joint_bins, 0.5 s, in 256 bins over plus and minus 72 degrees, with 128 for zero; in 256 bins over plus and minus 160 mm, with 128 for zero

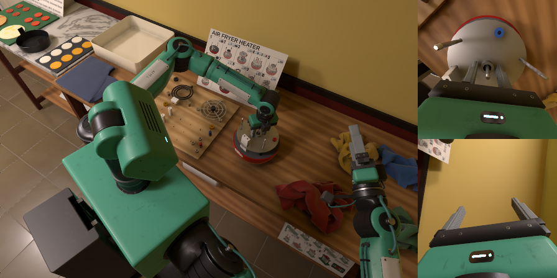R joints 42 87 -30 127 12 9 -31, 535 -281 1339, 64 74 20, -46 16 87, 110. L joints 97 18 -108 88 94 -77 132, 618 40 971, 4 6 -100, 89 -46 0, 42. Torso joints 679. Base. Camera -10 -323 1887, 40 43 -81, 74 -67 1

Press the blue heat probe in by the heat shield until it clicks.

153 113 94 131 172 77 182 255 128 128 128 128 128 128 128 98 125 128 128 128
